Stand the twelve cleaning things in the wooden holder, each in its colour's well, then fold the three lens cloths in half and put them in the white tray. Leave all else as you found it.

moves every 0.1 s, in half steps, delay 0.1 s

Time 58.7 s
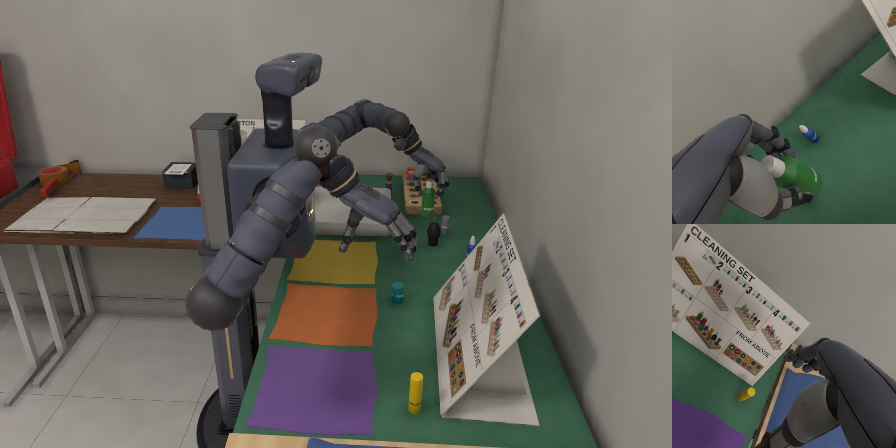C527 R522624468500600500600500493096t515488623i521606624m504606625r487607622l472604602e453634439 L571661619500600500401500516029t515477624i524433626m507433625r490457556l478458551e525625699

L535498597500474500500e446508534
L529498598500474500500
L522500598502476499500
L518502599502478499500
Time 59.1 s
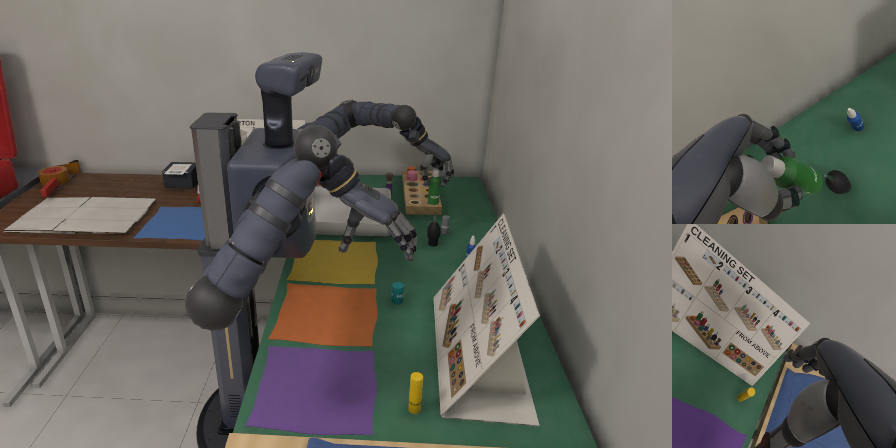C527 R522624468500600500600500493096t515488623i521606624m504606625r487607622l472604602e453634439 L578660640500600500400500497029t515477624i524433626m507433625r490457556l478458551e513627706

L516502600500478500500
L512502600500478500500
L510502602502478499500
L510504602502478499500
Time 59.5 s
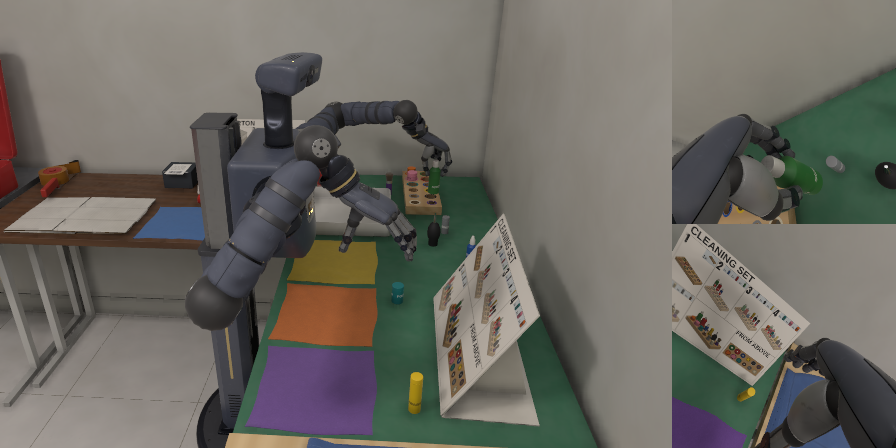C527 R522624468500600500600500493096t515488623i521606624m504606625r487607622l472604602e453634439 L581661662500600500402500480029t515477624i524433626m507433625r490457556l478458551e501629711

L512504600500478500500
L512504600500476500500
L512504600500476500500
L510504602502478499500
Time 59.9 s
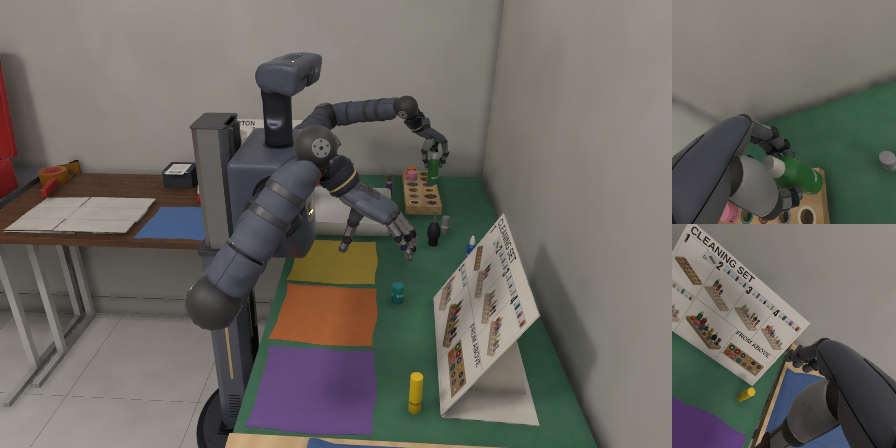C527 R522624468500600500600500493096t515488623i521606624m504606625r487607622l472604602e453634439 L583662683500600500407500464029t515477624i524433626m507433625r490457556l478458551e492631714

L510502602502478499500t503487497
L510504602500478500500
L510506599500478500500
L512506600502478499500
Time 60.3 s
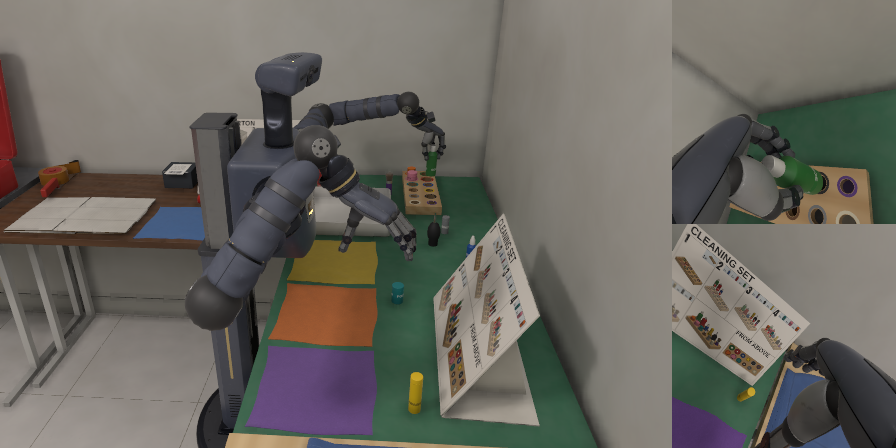C527 R522624468500600500600500493096t515488623i521606624m504606625r487607622l472604602e453634439 L585663705500600499414500449029t516477624i524433626m507433625r490457556l478458551e488632715

L510508602502480499500
L509510600500482500500
L510512599500482500500
L510512599502484499500
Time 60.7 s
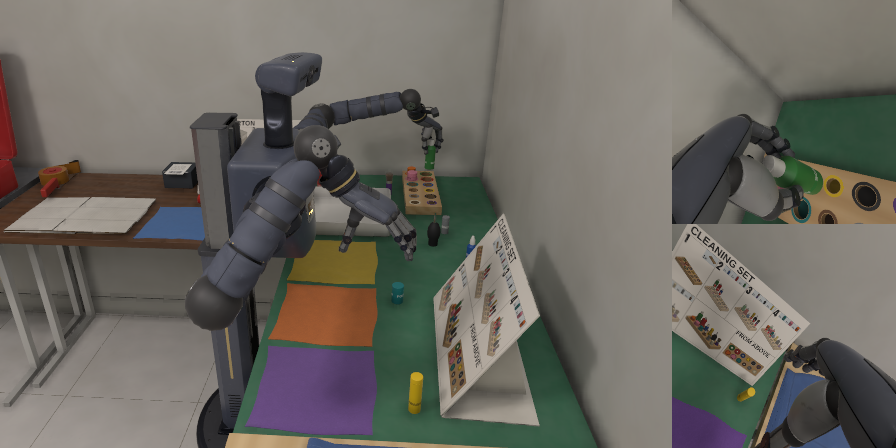C527 R522624468500600500600500493096t515488623i521606624m504606625r487607622l472604602e453634439 L587665727500600499422500437029t516477624i524433626m507433625r490457556l478458551e488632714

L510514599502484499500
L509514600502484499500t500487497
Re502500499 L509516597502484499500e533494492
Re503500498 L510518594502484499500e541492489
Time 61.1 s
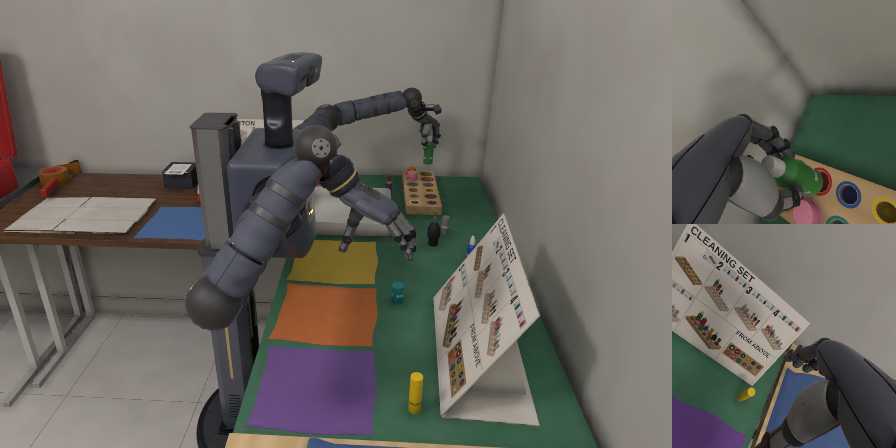C527 R522624468500600500600500493096t515488623i521606624m504606625r487607622l472604602e453634439 L589668749500600500430500428029t516477624i524433626m507433625r490457556l478458551e493632714

L510526580502486499500
L507536560502490499500
L505542533
L502544513
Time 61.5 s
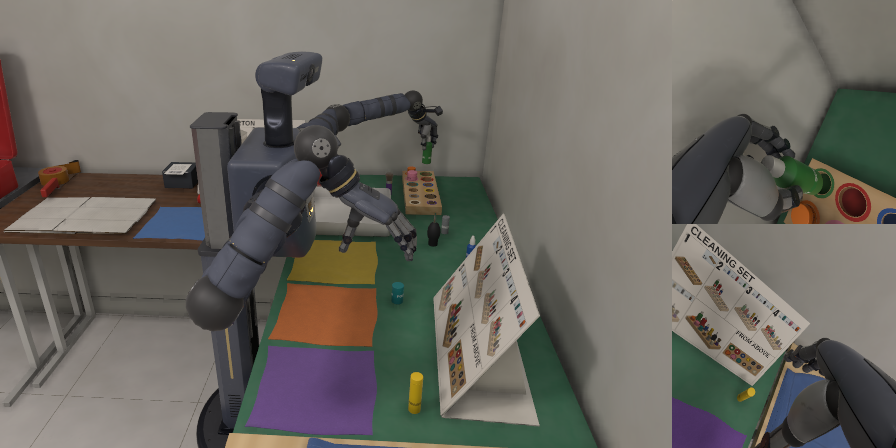C527 R522624468500600500600500493096t515488623i521606624m504606625r487607622l472604602e453635439 L590675765501600500437500422029t515477624i524433626m507433625r490457556l478458551e501632711

L501536502
L500524500
L500512500
hold
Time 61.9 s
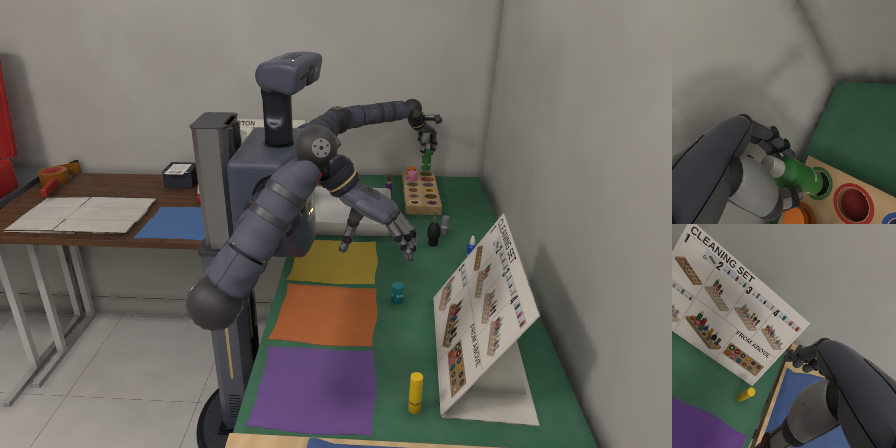C527 R522624468500600500600500493096t515488623i521606624m504606625r487607622l472604602e453634439 L590682766501600500437501422029t515477624i524433626m507433625r490457556l478458551e502633711

L501500497
hold
hold
L500504500
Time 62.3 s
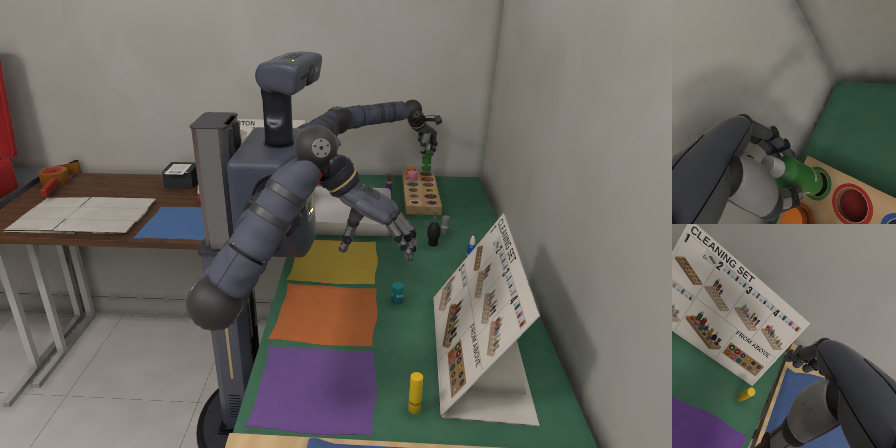C527 R522624468500600500600500493096t515488623i521606624m504606625r487607622l472604602e454634439 L591682765501600500437501422029t515477624i524433626m507433625r490457556l478458551e502634711

L501510502
L503514501
L502514499
L500512500
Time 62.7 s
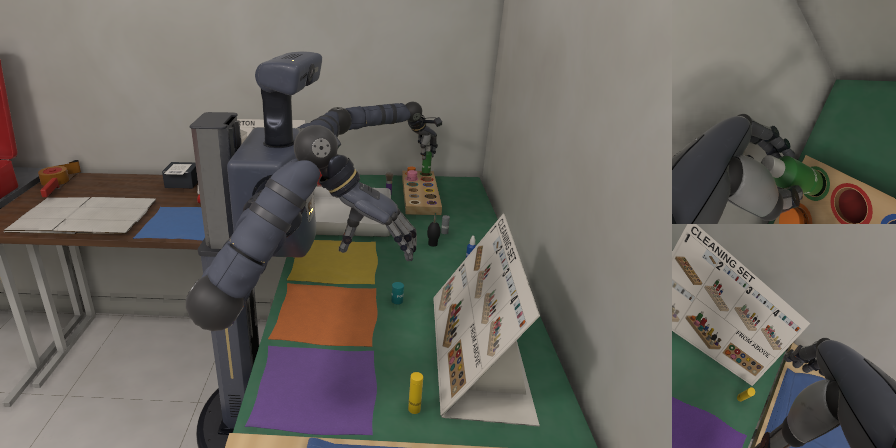C527 R522624468500600500600500493096t515488623i521606624m504606625r487607622l472604602e454634439 L591685766501600500437501422029t515477624i524433626m507433625r490457556l478458551e503634711

L498512501
L498514501
L500514500
L502514499
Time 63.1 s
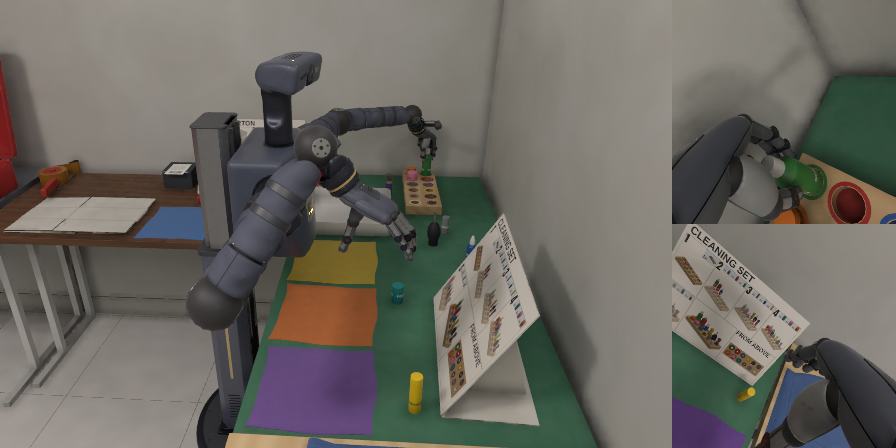C527 R522624468500600500600500493096t515488623i521606624m504606625r487607622l472604602e454634439 L591688766501600500437501422029t515477624i524433626m507433625r490457556l478458551e503635711

L499512498
L499512498
L500512500
hold
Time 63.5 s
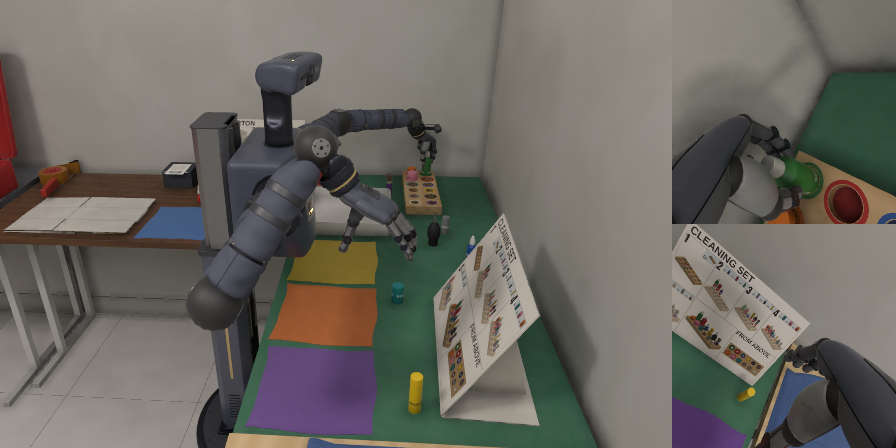C527 R522624468500600500600500493096t515488623i521606624m504606625r487607622l472604602e454634439 L591691765501600500437501422029t515477624i524433626m507433625r490457556l478458551e503635711

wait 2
L500500500t501493499i499504499m500502499
Lt499500500i500501500m500501500
Lt500502500i500499500m500499500
Lt500503500i500497500m500497500
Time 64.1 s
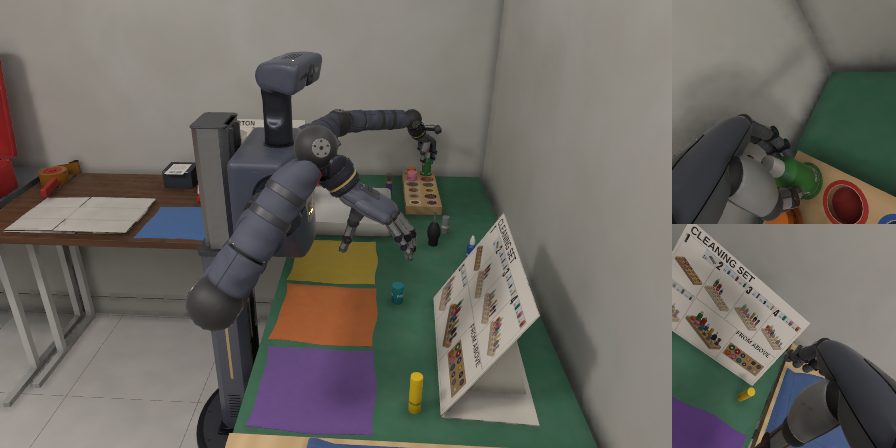C527 R522624468500600500600500493096t515488623i521606624m504606625r487607622l472604602e453634439 L591691766501600500437501422030t515478624i524433626m507432625r490457556l478458551e503636711

Lt500503500i500496500m500496500
Lt500507500i500490500m500491500r500501502l500501501
Lt500505500i500490500m500491500r500504504l500502504
Lr500501505l500501503
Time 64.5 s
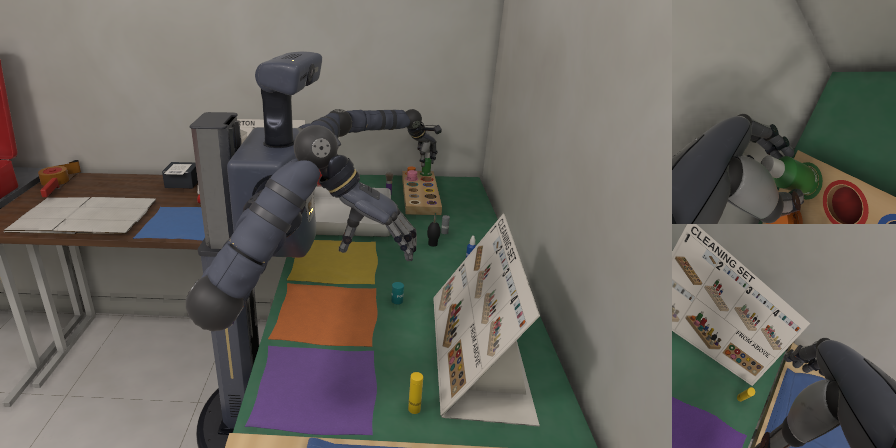C527 R522624468500600500600500493096t515488623i521606624m504606625r487607622l472604602e453634439 L591691766501600500437501422037t515481624i524429626m507429625r490457556l478458551e503636711

Lr500501503l501501505
Lr500499504l501501504
Li499500500l501501504
Lr500500503l500500502
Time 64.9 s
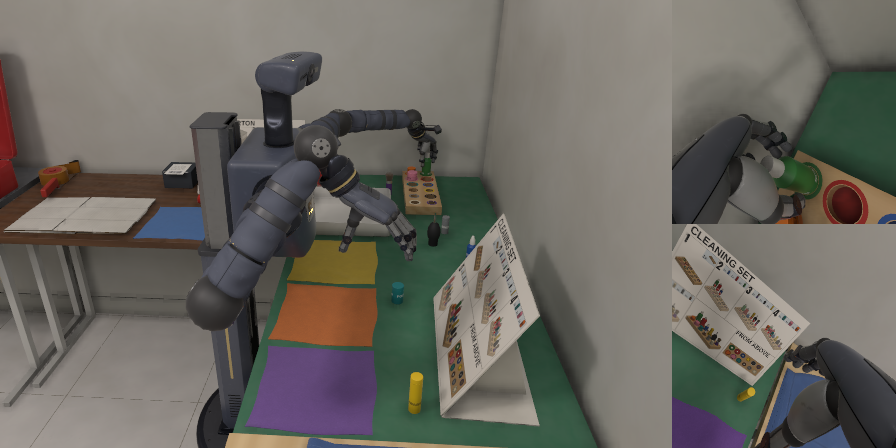C527 R522624468500600500600500493096t515488623i521606624m504606625r487607622l472604602e453634439 L591691766501600500437501422050t515486624i524421626m507421625r490459561l479461557e503636711

L500494500r500500502
L500486500l500500501
L500472500r500501501
L500458500r500501501
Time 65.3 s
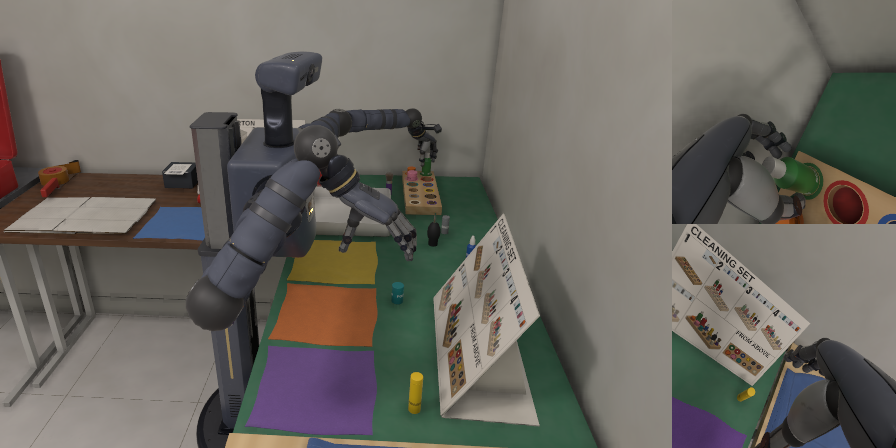C527 R522624468500600500600500493096t515488623i521606624m504606625r487607622l472604602e454634439 L591690766501600500437501422050t515486624i523421626m507421625r490459565l478461559e503635711

L497446499r500501501
L498432501
L499426488
L498428465498506501500
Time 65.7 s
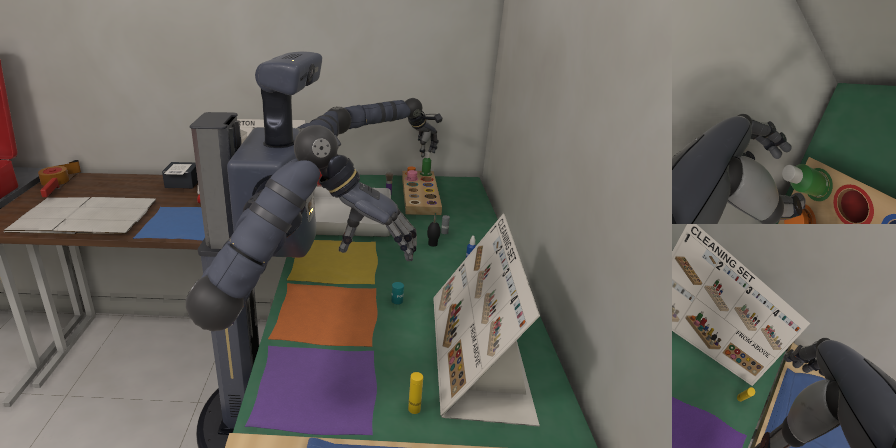C527 R522624468500600500600500493096t515488623i521606624m504606625r487607622l472604602e454634439 L591679766501600500437501422050t515486624i523421626m507421625r490460566l478461560e502633711

L495446438501512502500
L492474412501516502500
L489494397498518501500
L488502392498520501500
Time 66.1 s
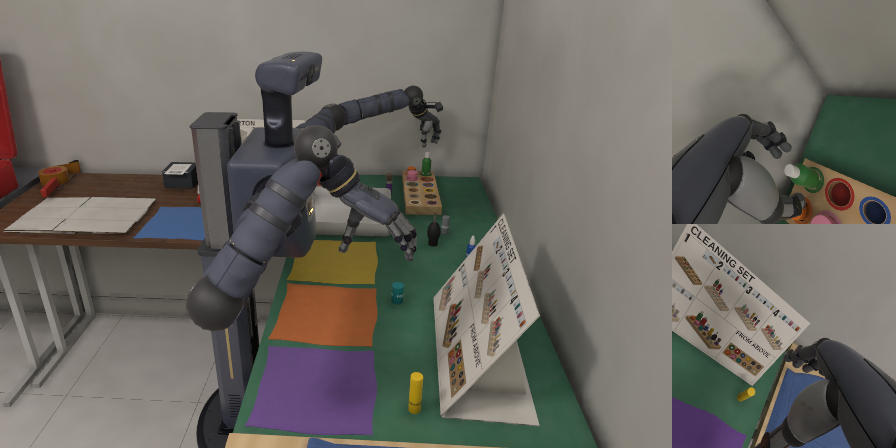C527 R522624468500600500600500493096t515488623i521606624m504606625r487607622l472604602e454634439 L590667753501600501432501427050t515486624i523421626m507421625r490460566l478461560e496632713

L490502391498520501500
L492502390498520501500
L492502390498520501500
L490502391498520501500
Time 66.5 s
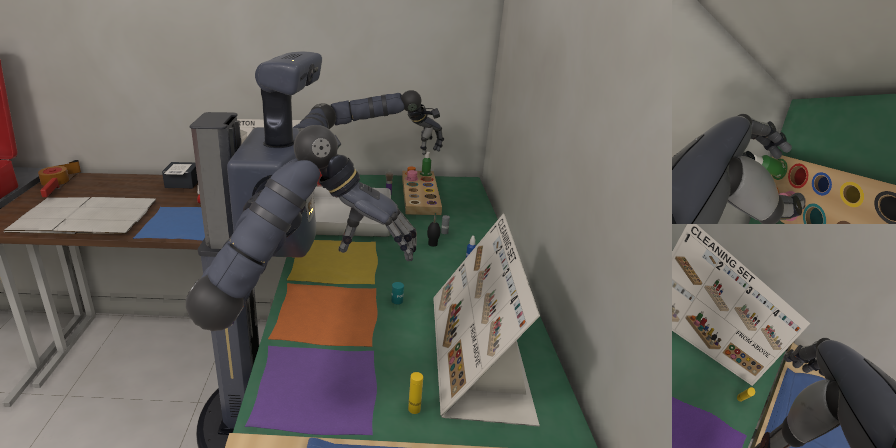C527 R522624468500600500600500493096t515488623i521606624m504606625r487607622l472604602e454634439 L588667730500600501422501438050t515486624i523421626m507421625r490460566l478461560e489632714

L488502392498522501500
L488504392498522501500
L490504391498524501500
L490504391498524501500
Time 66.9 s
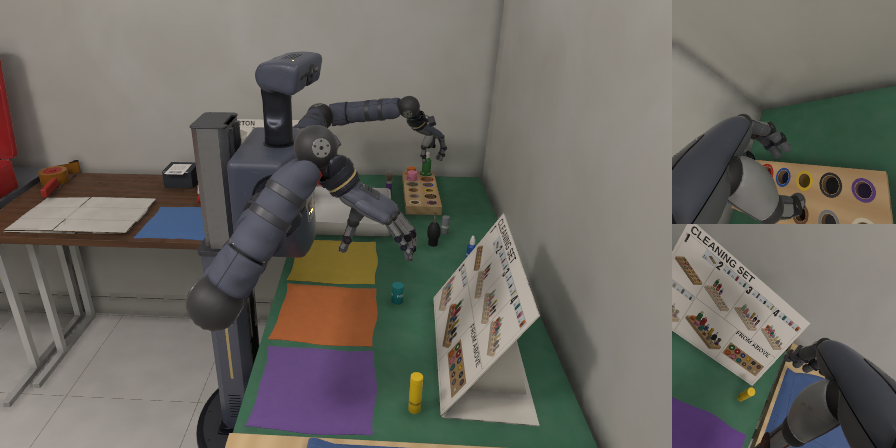C527 R522624468500600500600500493096t515488623i521606624m504606625r487607622l472604602e454634439 L586668707500600501413501451050t515486624i523421626m507421625r490460566l478461560e487632715

L488504392498524501500
L488502392498524501500
L488502392498524501500
L488504392498524501500
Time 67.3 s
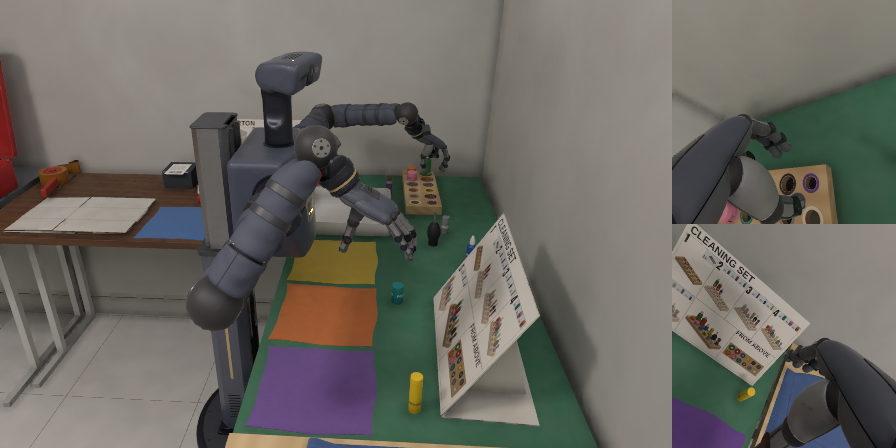C527 R522624468500600500600500493096t515488623i521606624m504606625r487607622l472604602e454634439 L584668684500600501406500467050t515486624i523421626m507421625r490460566l478461560e490632714

L488504392498524501500
L490502394498524501500
L491502393500524500500
L488502392500524500500
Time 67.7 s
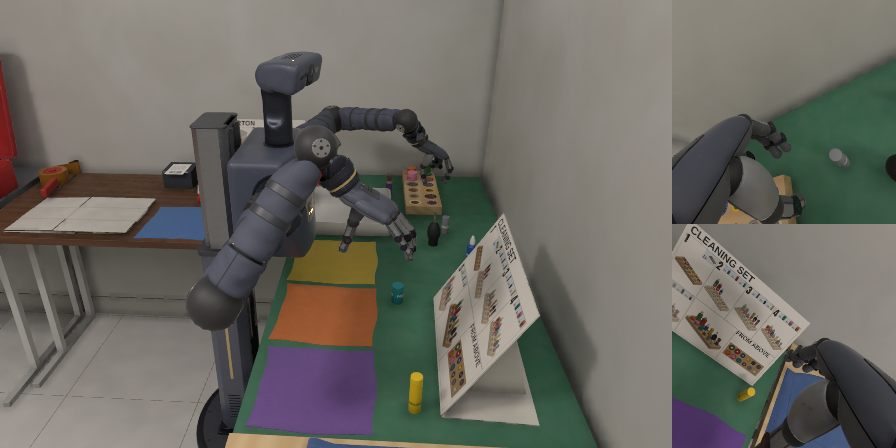C527 R522624468500600500600500493096t515488623i521606624m504606625r487607622l472604602e454634439 L582669663500600500402500482050t515486624i523421626m507421625r490460566l478461560e499633712

L487504393498522501500
L482504394498522501500
Re499500498 L476504396499524498500e555454471
L470504397499526498500e551444468
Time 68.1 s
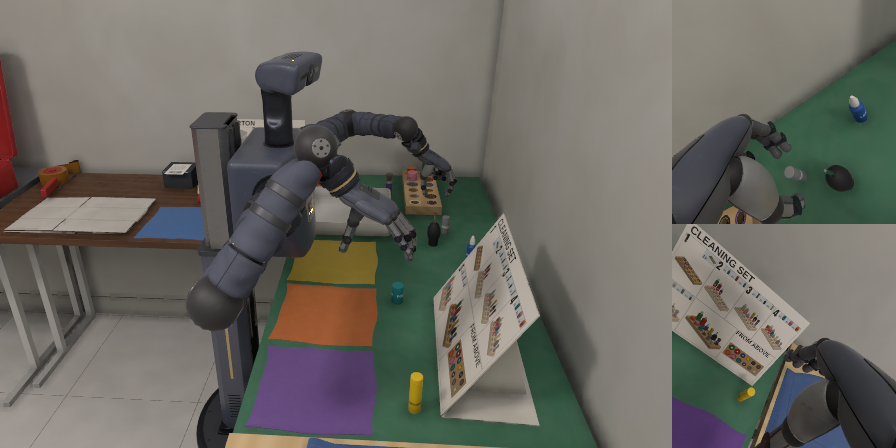C527 R522624468500600500600500493096t515488623i521606624m504606625r487607622l472604602e454634439 L579670637499600500400499501050t515486624i523421626m507421625r490460566l478461560e513635706

Re494496499 L463504397500526500500
L458508398499526503500
L459506402498526501500
L456508402497526499500
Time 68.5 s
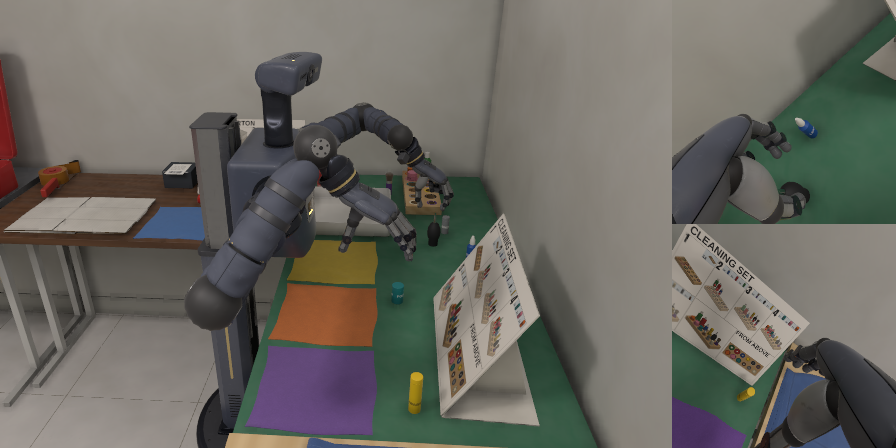C527 R522624468500600500600500493096t515488623i521606624m504606625r487607622l472604602e453634439 L572671615499600500402499520050t515486624i523421626m507421625r490460566l478461560e526627698

L455508403499526498500
L455508403500526500500
L455508403500526500500e560494424
L455508403498524501500
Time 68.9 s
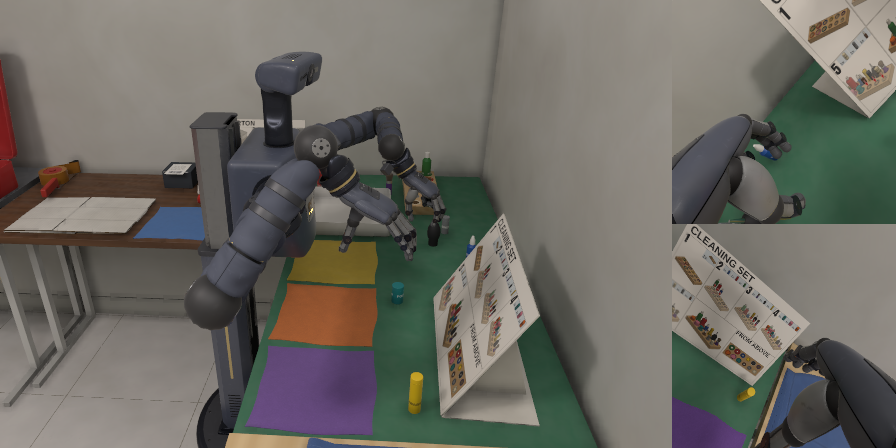C527 R522624468500600500600500493096t515488623i521606624m504606625r487607622l472604602e453634439 L562673594500600500408500539050t515486624i523421626m507421625r490460566l478461560e540628685

L455506403498524501500
L455506403500526500500
L456510405500528500500
L458516408498528501500e529502411
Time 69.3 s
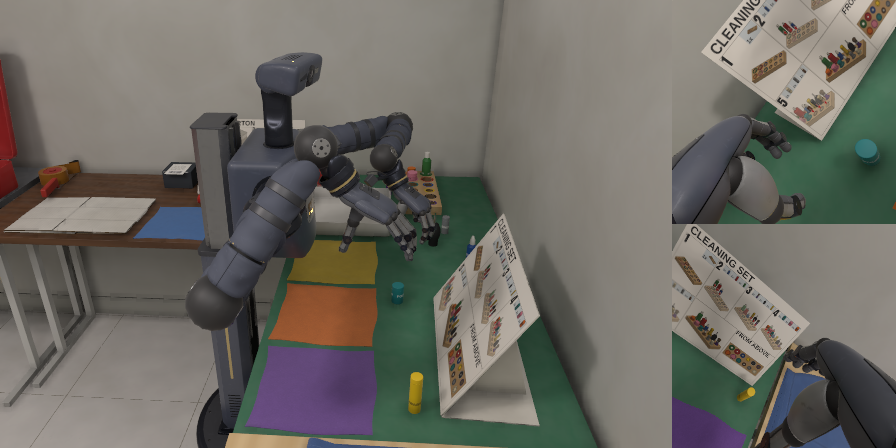C527 R522624468500600500600500493096t515488623i521606624m504606625r487607622l472604602e453634439 L553674573500600500417500556050t515486624i523421626m507421625r490460566l478461560e552627666

L462526422498524501500e522512425
L472538440499518498500e516524441
L482546462499510498500e511534462
L493550486498506501500e501532487
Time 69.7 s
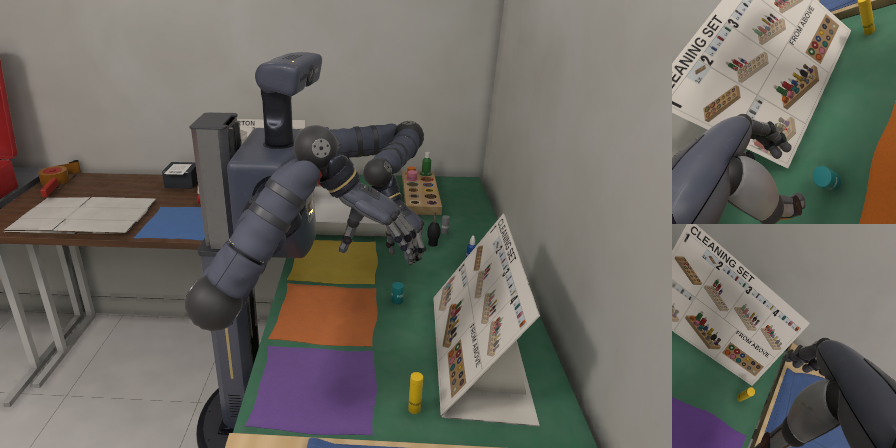C527 R522624468500600500600500493096t515488623i521606624m504606625r487607622l472604602e453634439 L545680555500600500428500569050t515486624i523421626m507421625r490460566l478461560e557630649

L499544498
L499534503
L498520501
hold
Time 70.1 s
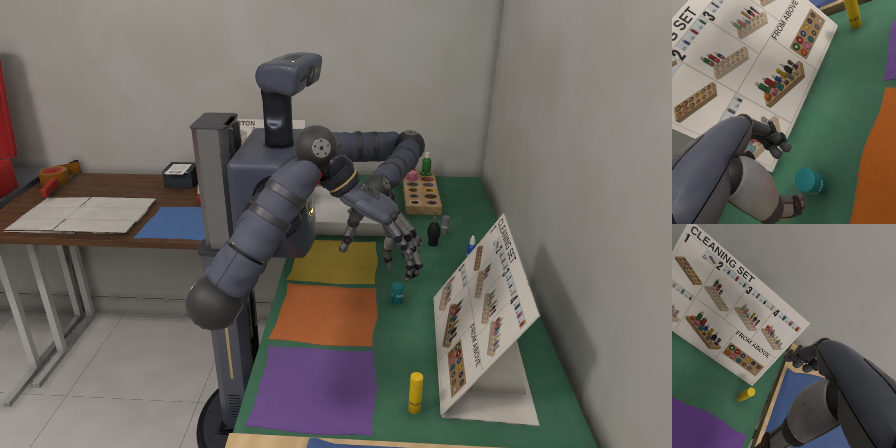C527 R522624468500600500600500493096t515488623i521606624m504606625r487607622l472604602e453634439 L544689553499600500430500571050t515486624i523421626m507421625r490460566l478461560e557636647

hold
hold
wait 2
L501512502501502497500
L499526503
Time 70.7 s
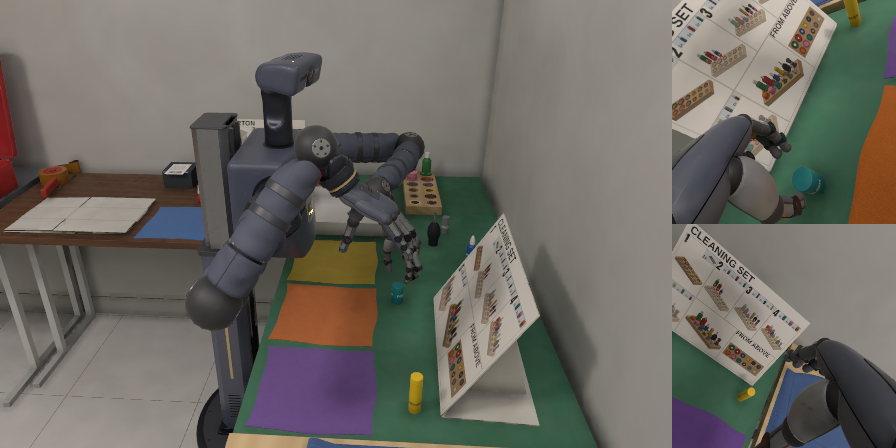C527 R522624468500600500600500493096t515488623i521606624m504606625r487607622l472604602e453634439 L544690553499600500430500571050t515486624i523421626m507421625r490460566l478461560e557637647

L498538504
L498540501500502500500
L500534500
L500524500
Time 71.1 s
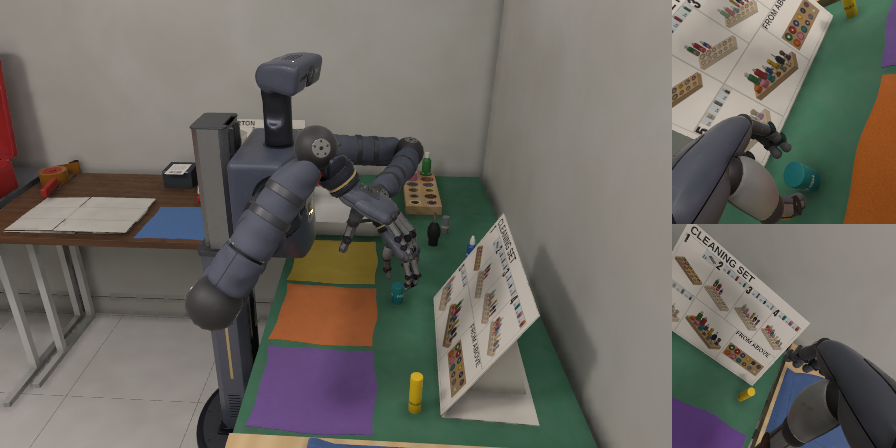C527 R522624468500600500600500493096t515488623i521606624m504606625r487607622l472604602e453634439 L544697554500600500431500572050t515486624i523421626m507421625r490460566l478461560e557641647

L500514500
hold
hold
hold
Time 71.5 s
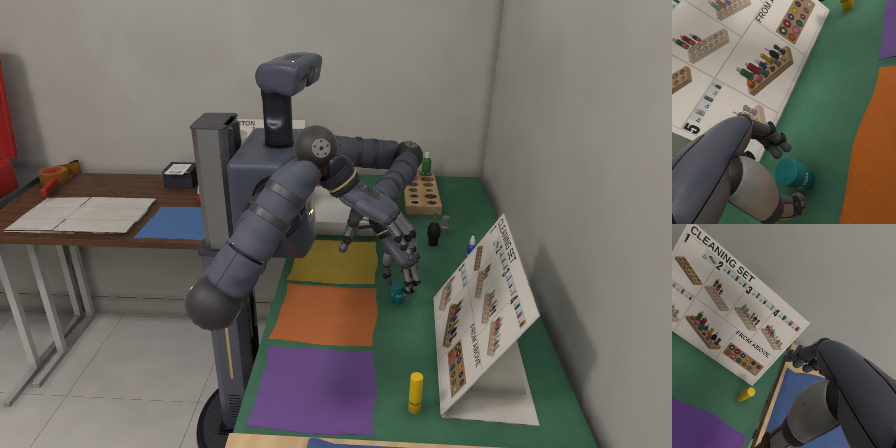C527 R522624468500600500600500493096t515488623i521606624m504606625r487607622l472604602e453634439 L544701554500600500431500572050t515486624i523421626m507421625r490460566l478461560e557644647

Lt500495500i500505500m500505500
hold
Lt500495500i500506500m500505500
Lt500496500i500506500m500505500
Lt500496500i500506500m500505500
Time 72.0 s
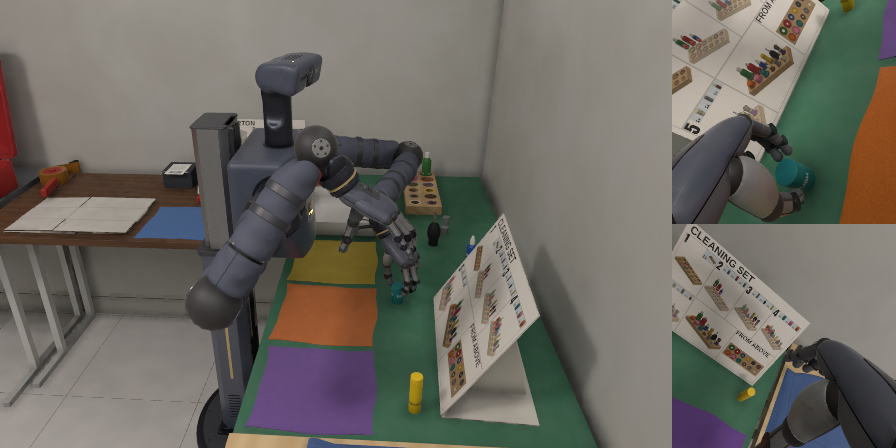C527 R522624468500600500600500493096t515488623i521606624m504606625r487607622l472604602e453634439 L544701554500600500431500572039t515481624i523427626m507426625r490460566l478461560e557644647

Lt500496500i500506500m500505500
Lt500496500i500507500m500505500
Lt500496500i500507500m500505500
Lt500495500i500507499m500505500
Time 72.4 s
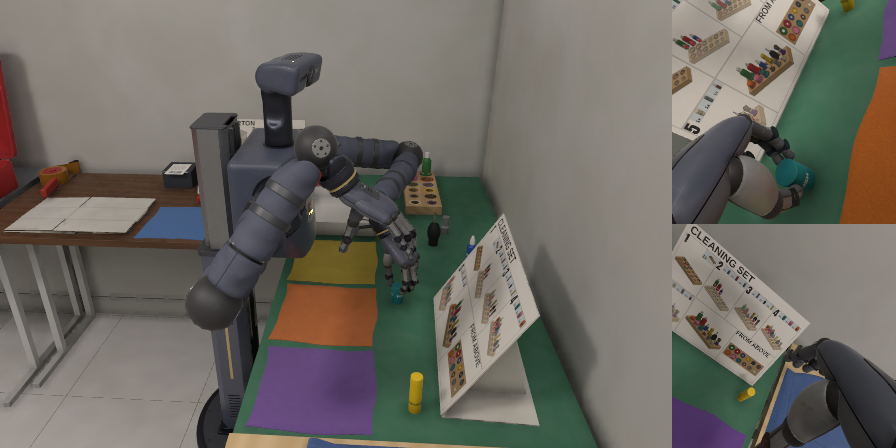C527 R522624468500600500600500493096t515488623i521606624m504606625r487607622l472604602e453634439 L544700554500600500431500572028t515477624i524434626m507433625r490460566l478461560e557644647

Lt501500500i500501499m500505500
Lt501495499i500504499m499501499
Lt501490498i499506499m499502499r500500498l500500498
Lt501487497i499507498m500502498r500500497l501500497
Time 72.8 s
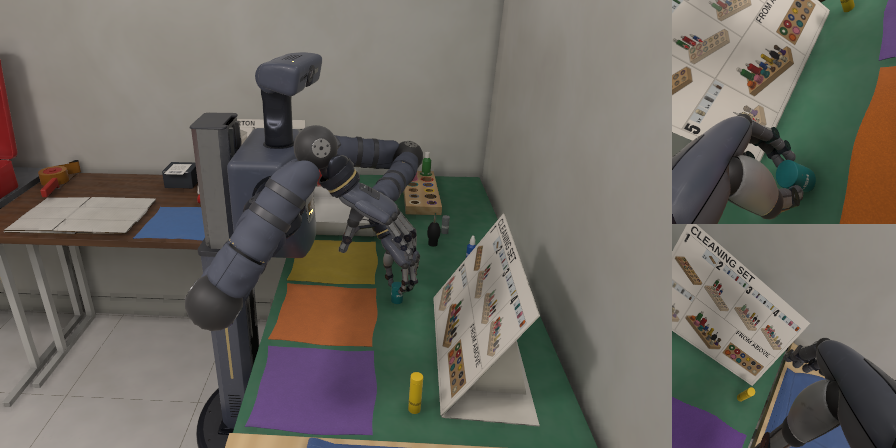C527 R522624468500600500600500493096t515488623i521606624m504606625r487607622l472604602e453634439 L544700554500600500431500572026t515477625i524436626m506435625r490460566l478461560e557644647

Lm500504498r500500497
Lt501488498i499508498m500505499r500500497l501499497
Lm500505499r500500497
Lr500500497l500500498
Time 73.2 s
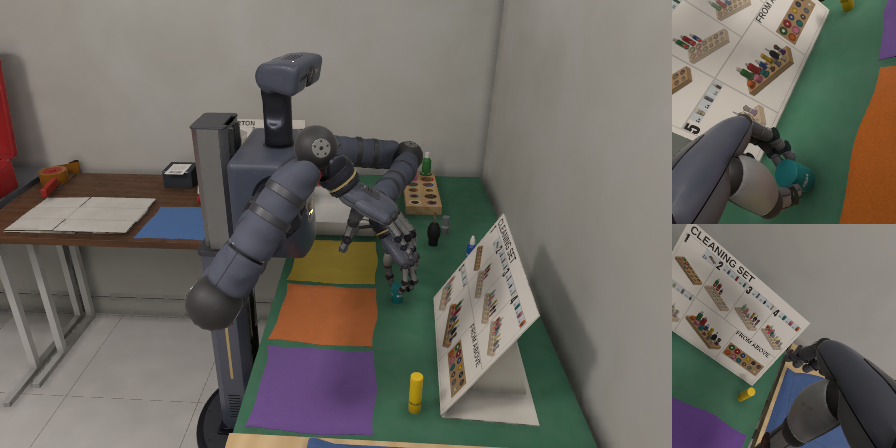C527 R522624468500600500600500493096t515488623i521606624m504606625r487607622l472604602e453634439 L544701554500600500431500572025t515476624i524436626m506435625r490460562l479460556e557644647

Lt501487497r500500497l500500498
Ll500500498
L498494501r500499498l500499498
L498484501r500499498l500499498
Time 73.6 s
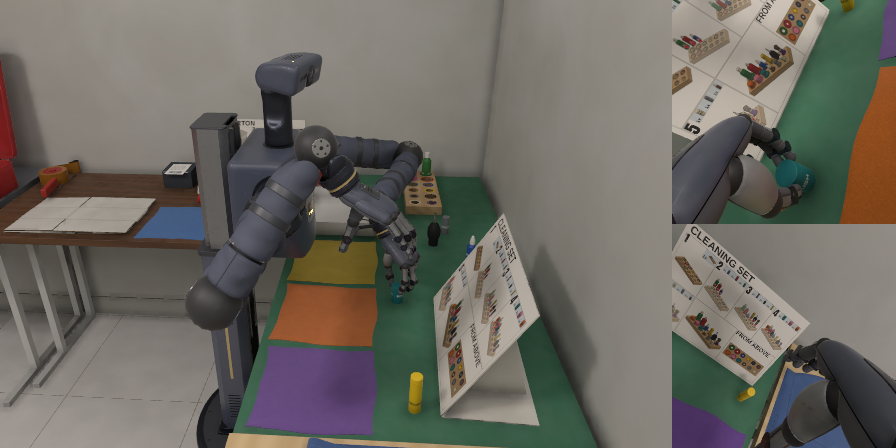C527 R522624468500600500600500493096t515488623i521606624m504606625r487607622l472604602e453634439 L544700554500600500431500572025t514476625i524437626m507435625r490460559l479460553e557644647

L500470500e503472498
L500458500
L500442500t502487497r499499499l500499499
L500428500
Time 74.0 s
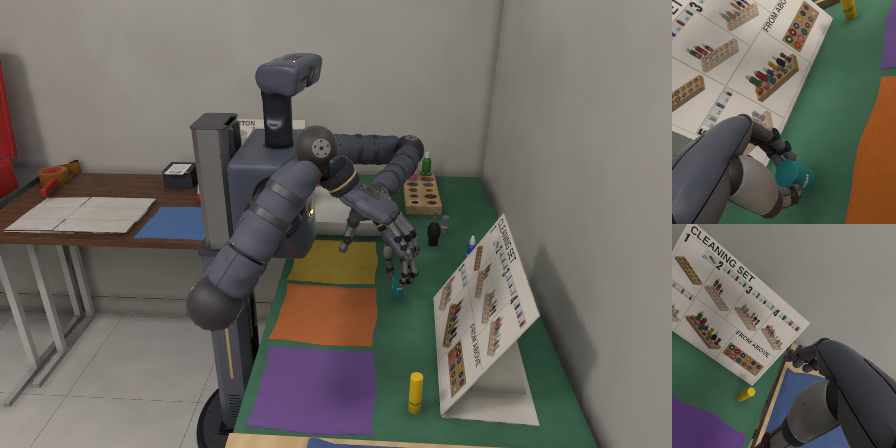C527 R522624468500600500600500493096t515488623i521606624m504606625r487607622l472604602e453635439 L544693554500600500431500572025t514476625i524436626m507435625r491459557l478459552e557639647

L502418503
L504408509r500498499
L513412527500494500500
L524430554500484500500e483452554
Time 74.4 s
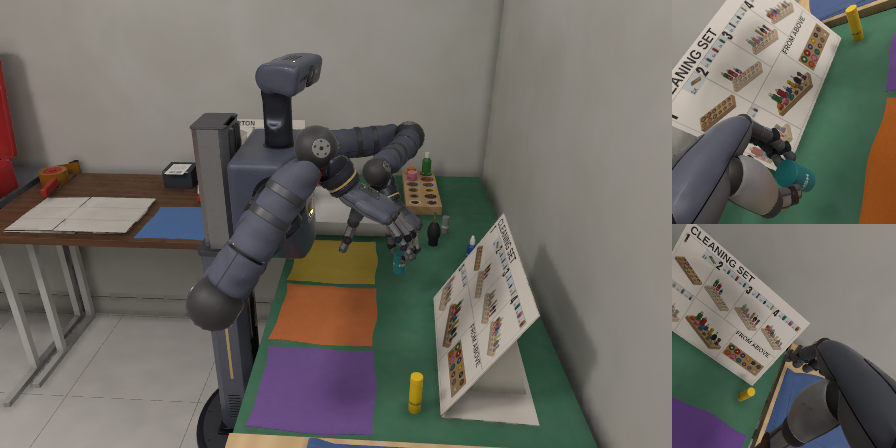C527 R522624468500600500600500493096t515488623i521606624m504606625r487607622l472604602e453634439 L544677555501600500431500572025t515476625i524436626m507435625r490458556l478458551e557629649

L534456576500478500500e476468576
L540478589500476500500
L543494594501476502500
L544498595501474502500
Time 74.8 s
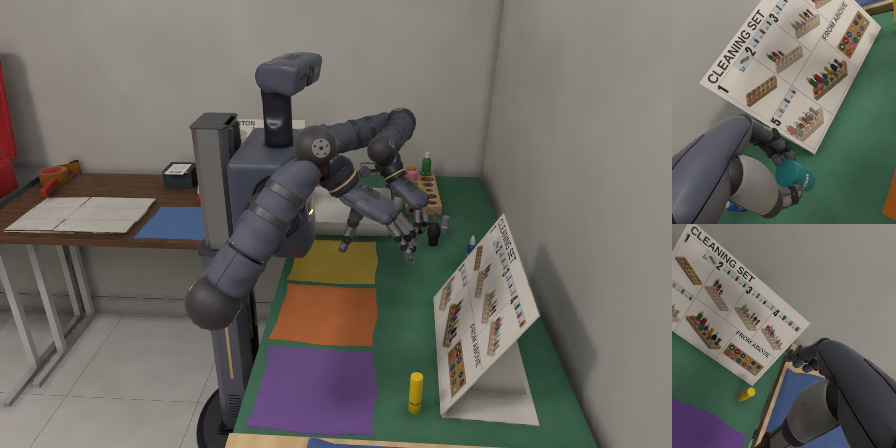C527 R522624468500600500600500493096t515488623i521606624m504606625r487607622l472604602e453634439 L551667569501600500421501562025t515476625i524436626m507435625r490457556l478458551e552622664

L543498594500474500500
L542496592502476499500
L543496594502476499500e443504577
L543496594500476500500e438502573
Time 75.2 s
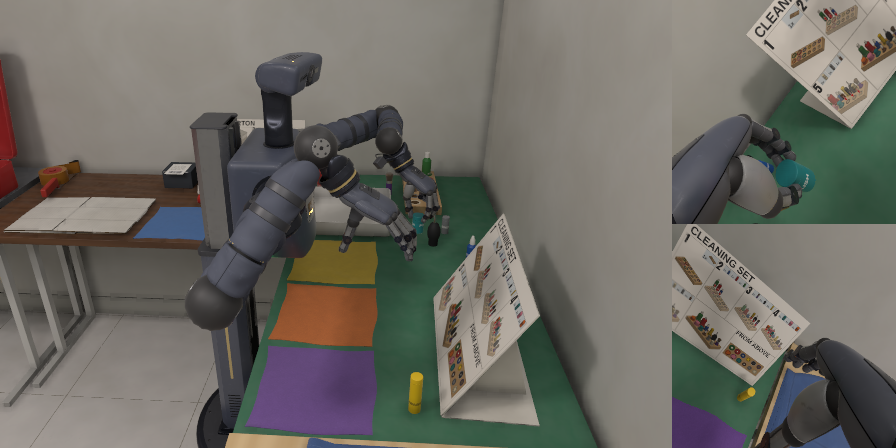C527 R522624468500600500600500493096t515488623i521606624m504606625r487607622l472604602e453634439 L561666592500600500410500544025t515476625i524436626m507435625r490457556l478458551e542625682

L543496594500474500500
L543496594501474502500
L542498595501476502500
L537498595502476499500
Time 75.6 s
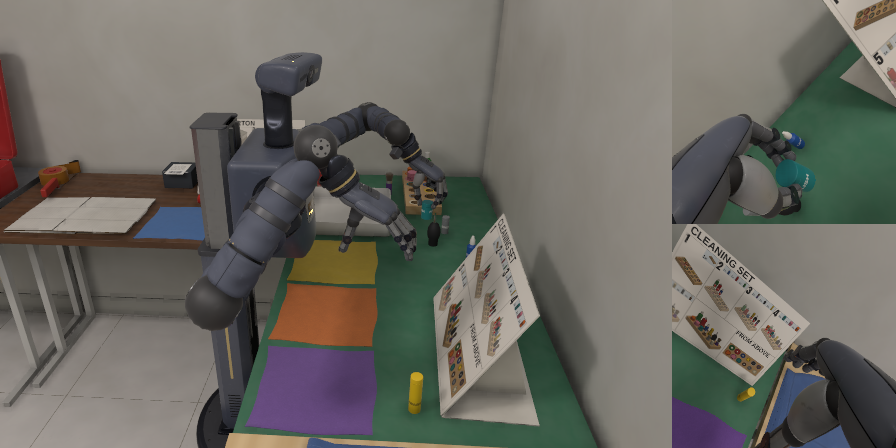C527 R522624468500600500600500493096t515488623i521606624m504606625r487607622l472604602e453634439 L570665613500600500404500527025t515476625i524436626m507435625r490457556l478458551e528626697

L531498597502476499500
L526500600500476500500
L520502602500478500500
L513504602500480500500
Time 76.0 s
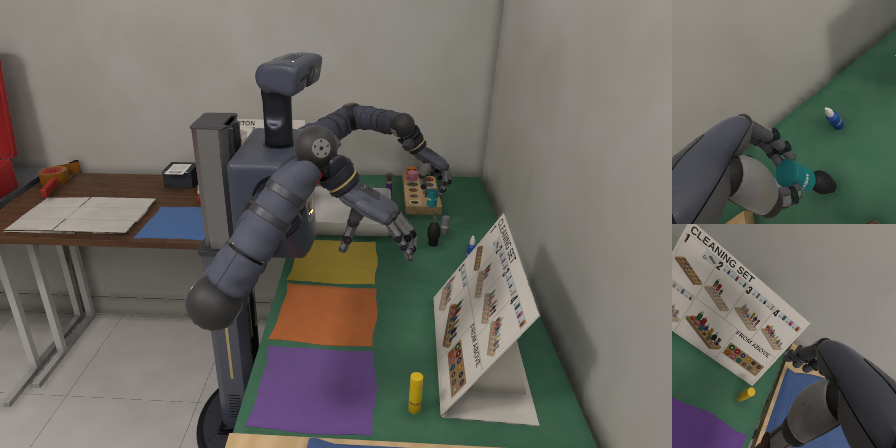C527 R522624468500600500600500493096t515488623i521606624m504606625r487607622l472604602e453634439 L576665634500600500400500509025t515476625i524436626m507435625r490457556l478458551e514629706

L507504601502482499500
L501506603502484499500i498509497m500505498
L498506602500484500500
L497506603500484500500
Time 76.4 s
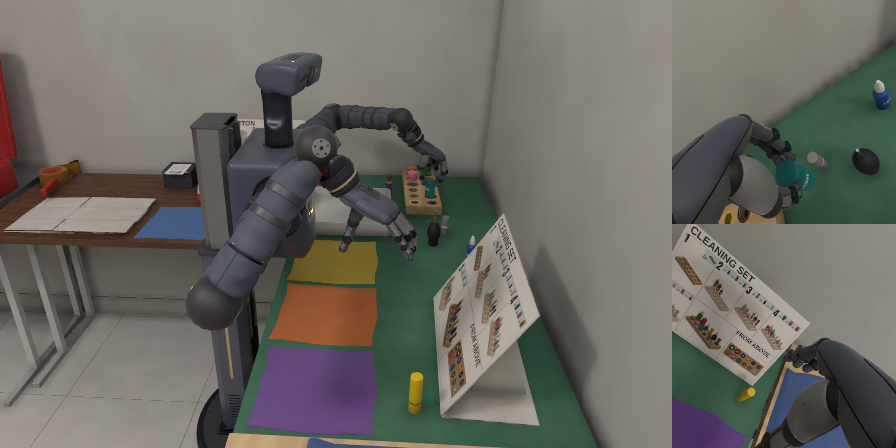C527 R522624468500600500600500493096t515488623i521606624m504606625r487607622l472604602e453634439 L577666654500600500400500498025t515476625i524436626m507435625r490457556l478458551e499631712

L497506603502484499500
L497506603502484499500
L498506602500484500500
L498508602500484500500
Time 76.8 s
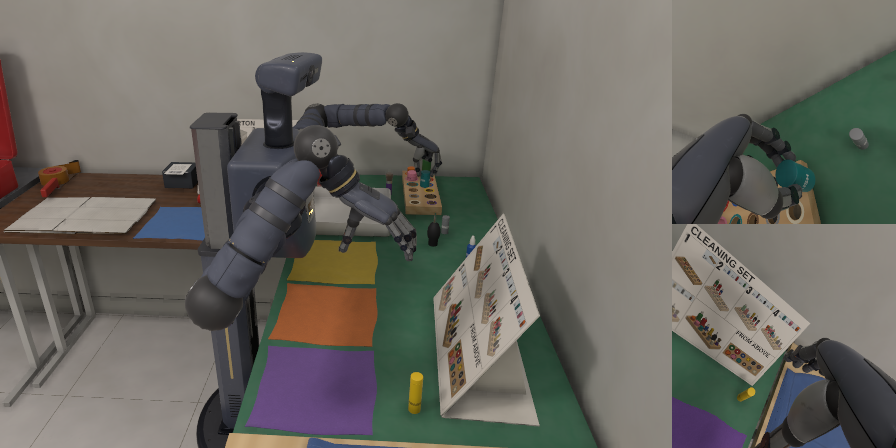C527 R522624468500600500600500493096t515488623i521606624m504606625r487607622l472604602e453634439 L576668679500600500401500484025t515476625i524437626m507435625r490457556l478458551e484632715

Re498500501 L497508603500482500500e462508501
L497506603500482500500e468508502
L497504603502484499500e475504502
L497506603502484499500e478500500
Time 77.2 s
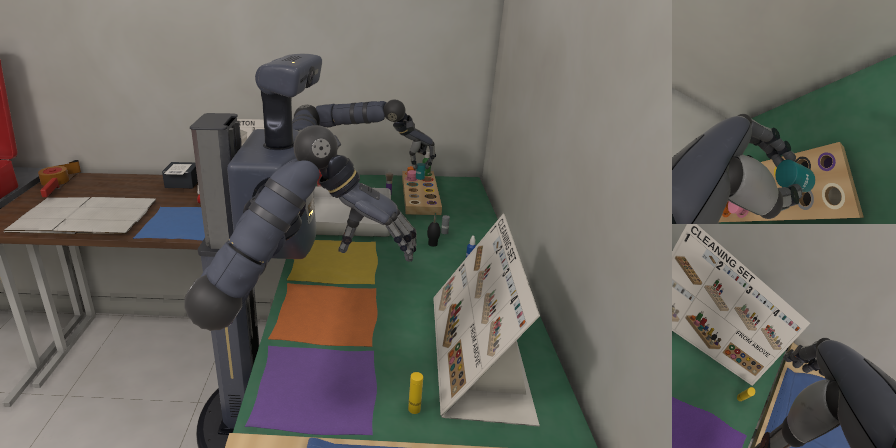C527 R522624468500600500600500493096t515488623i521606624m504606625r487607622l472604602e453634439 L575670701500600500404500472025t515476625i524437626m507435625r490457556l478458551e476633715

L497508603500484500500e484502501
L497508600500484500500e491500501
L497508600502482499500e498500501
L496514599502482499500e503500501
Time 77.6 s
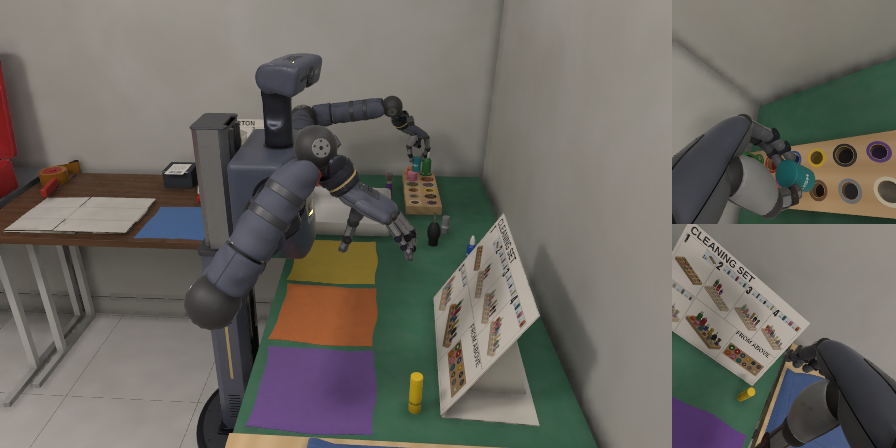C527 R522624468500600500600500493096t515488623i521606624m504606625r487607622l472604602e453634439 L575671720500600500407500462025t515476625i524437626m507435625r490457556l478458551e472633715

L497530582501486502500e503500501
L499550553501492502500e503500501
L501560526e501500502
L499558510e501500502
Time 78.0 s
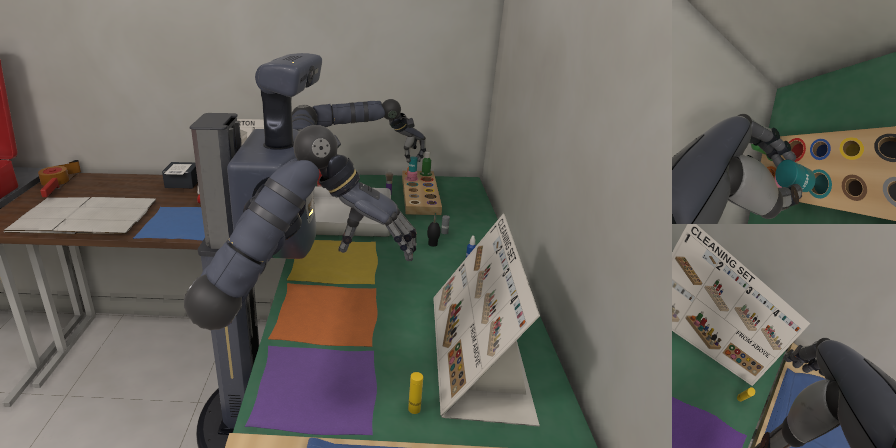C527 R522624468500600500600500493096t515488623i521606624m504606625r487607622l472604602e453634439 L574679738499600500412499453025t515476625i524437626m507435625r490457556l478458551e473633715

L500544500e501500502
L499532498e501500502
L500518500e500500500
L500508500e500500500
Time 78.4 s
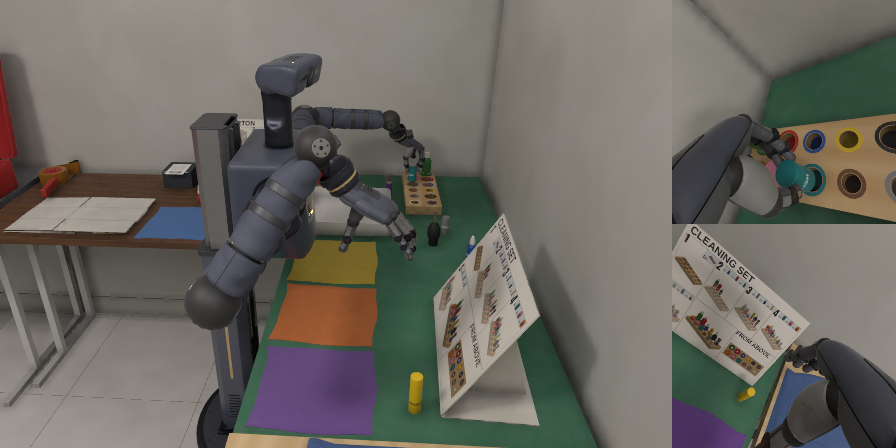C527 R522624468500600500600500493096t515488623i521606624m504606625r487607622l472604602e453634439 L574688739499600500412500453025t515476625i524437626m507435625r490457556l478458551e473633715

Le498500501
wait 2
L502502499
L503508498
L505510497
